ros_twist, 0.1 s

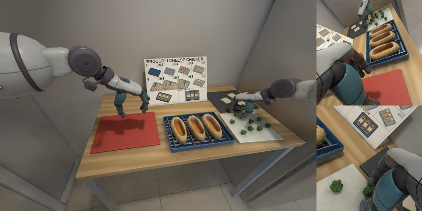R 697 -549 892, 1 -1 -100, 93 36 0, 23, tips 21 28 153, 23 88 154, 9 54 93. L 639 35 1029, -1 1 -100, -29 96 1, 67, tips 22 -14 153, 30 -101 155, 6 -102 155. Base. Camera 232 -13 1368, 78 -11 -61, -14 -99 0

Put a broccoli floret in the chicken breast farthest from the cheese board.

right_twist: {linear: {x: 0.000, y: 0.000, z: -0.021}, angular: {x: 0.00, y: 0.00, z: 0.00}}
right_gripper: {position: 0.024}
right_thumb: {thumb_x: 0.000, thumb_y: 0.000, thumb_z: 0.000}
right_index: {index_x: 0.000, index_y: 0.000, index_z: 0.000}
right_middle: {middle_x: 0.000, middle_y: 0.000, middle_z: 0.000}
left_twist: {linear: {x: 0.000, y: 0.000, z: 0.000}, angular: {x: 0.00, y: 0.00, z: 0.00}}
left_gripper: {position: 0.068}
left_thumb: {thumb_x: 0.000, thumb_y: 0.000, thumb_z: 0.000}
left_index: {index_x: 0.000, index_y: 0.000, index_z: 0.000}
left_middle: {middle_x: 0.000, middle_y: 0.000, middle_z: 0.000}
cmd_vel: {linear: {x: 0.000, y: 0.000}, angular: {z: 0.00}}
